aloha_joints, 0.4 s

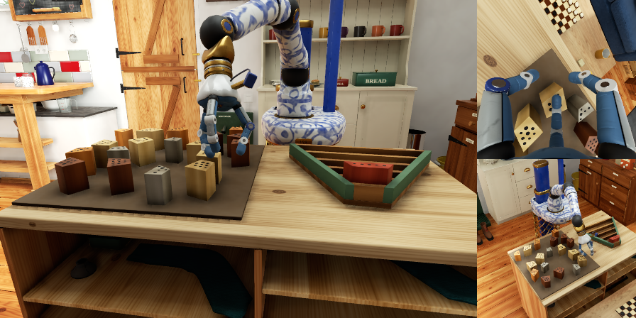R joints 6 52 -21 60 40 50 27, 747 -146 120, 45 11 -89, 41 -91 10, 51, tips 0 -40 146, 27 15 146, -26 15 147. Torso joints 480. Base. Camera 1318 -7 285, -94 -17 -30, -17 99 -2
[0.111, 0.911, -0.367, 1.054, 0.695, 0.877, 0.478, 0.36, 0.000, -0.040, 0.146, 0.027, 0.015, 0.146, -0.026, 0.015, 0.147, 0.480, 0.000, 0.000, 0.000]

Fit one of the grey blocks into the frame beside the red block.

[0.362, 1.061, -0.332, 0.812, 0.858, 0.924, 0.689, 0.36, 0.000, -0.040, 0.146, 0.027, 0.015, 0.147, -0.026, 0.015, 0.146, 0.480, 0.000, 0.000, 0.000]
